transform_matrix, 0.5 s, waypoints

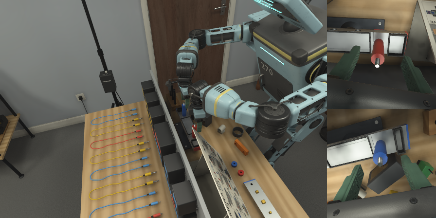R 527 -113 173, 0 0 -100, -3 -100 0, 64. L 523 64 177, 0 0 -100, 19 98 0, 70. Base. Camera 790 719 937, -12 -73 -68, -96 25 -9
right matrix: 1.000 -0.025 0.002 0.527 -0.025 -1.000 0.000 -0.113 0.002 0.000 -1.000 0.173; gripper: 0.064
left matrix: -0.982 0.187 0.002 0.523 0.187 0.982 0.001 0.064 -0.002 0.001 -1.000 0.177; gripper: 0.070
base: 0.000 0.000 0.000

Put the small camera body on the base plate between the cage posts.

right matrix: 0.713 -0.702 -0.002 0.454 -0.702 -0.713 -0.001 -0.104 -0.001 0.002 -1.000 0.134; gripper: 0.069
left matrix: -0.843 0.538 -0.004 0.466 0.539 0.843 -0.002 0.161 0.002 -0.004 -1.000 0.162; gripper: 0.077
